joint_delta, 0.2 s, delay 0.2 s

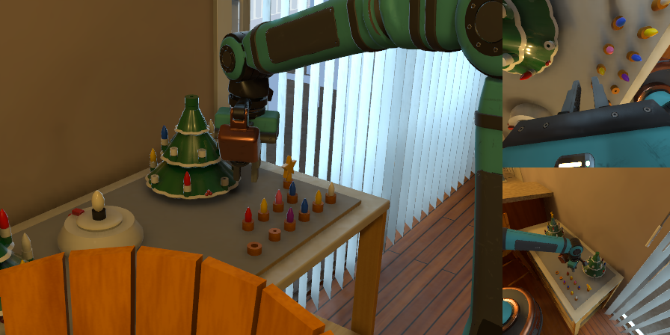R joints 3 3 109 0 68 -137, 666 -28 97, 1 1 -100, -72 -70 -1, 22. Camera -260 656 613, 73 -55 -40, -59 -80 2

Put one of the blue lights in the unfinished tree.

R582451574499479307500
